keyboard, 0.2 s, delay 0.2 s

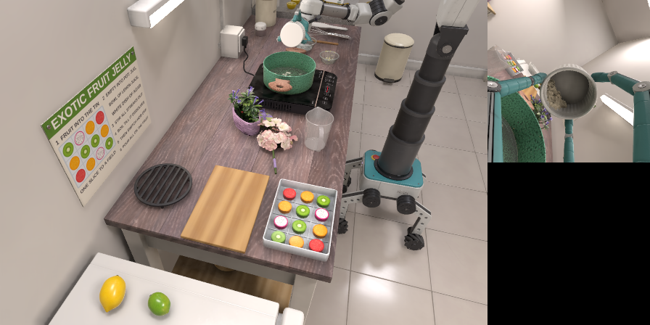R 184 550 1270, -27 -23 -93, -80 -49 35, 82, tips 0 -47 199, 41 24 199, -41 24 200. Base. Camera 808, 0 69 72, 100 0 0

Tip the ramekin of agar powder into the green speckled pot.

> d3 r19 w9 k8 j2 x14
